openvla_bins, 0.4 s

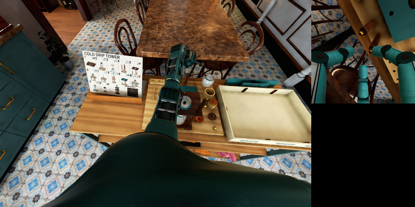R 210 -246 801, 14 23 96, -88 47 2, 36, tips 0 -26 153, 23 13 153, -23 13 152. Base. Head -11 59. Camera 737, 0 -52 -85

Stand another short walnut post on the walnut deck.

119 129 138 127 126 125 62 128 128 128 128 128 128 128 128 128 128 128 128 128 128
